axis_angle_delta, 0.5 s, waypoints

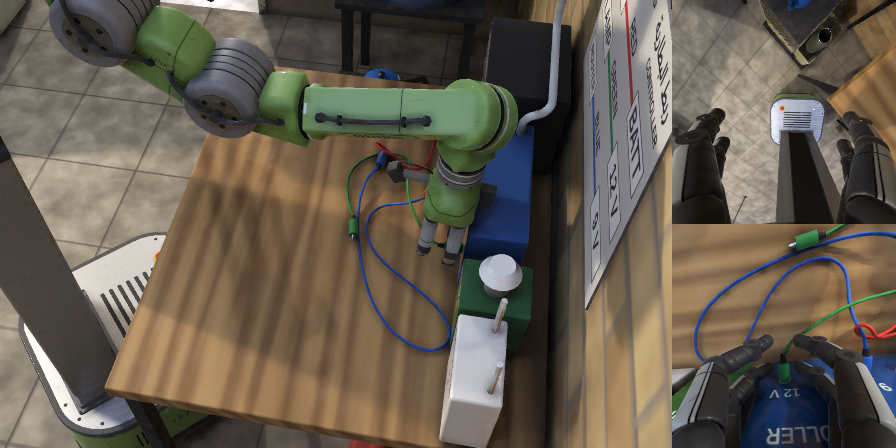R 392 -554 59, -6 6 -100, 74 67 0, 21, tips 18 -19 146, 18 18 146, -18 20 146, -18 -20 146. L 370 117 138, 0 0 -100, 0 -100 0, 126, tips 18 74 147, 18 -74 147, -18 -74 147, -18 74 147. Base. Camera -70 -1006 934, 33 51 -80, 83 -56 -1

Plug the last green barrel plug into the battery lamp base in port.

right position: 2.8 4.4 3.7; rotation: -0.31 -0.65 0.70 1.2; gripper: 2.9; thumb: 0.0 -0.4 0.0; index: 0.0 0.5 0.0; middle: 0.0 0.3 0.0; ring: 0.0 -0.3 0.0
left position: 0.0 0.0 0.0
